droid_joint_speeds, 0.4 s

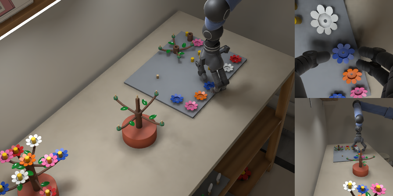R joints 116 45 -127 123 -65 8 23, 624 -253 29, -3 2 -100, -78 63 4, 53, tips 0 -39 163, 15 37 164, -15 37 164. Torso joints 551. Base. Camera 306 1153 1390, 27 -65 -71, -93 -36 -3

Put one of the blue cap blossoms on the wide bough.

[-0.07, 0.01, 0.05, -0.01, -0.03, -0.04, -0.01, 0.65, 0.000, 0.000, 0.000, 0.000, 0.000, 0.000, 0.000, 0.000, 0.000, -0.002, 0.000, 0.000, 0.000]
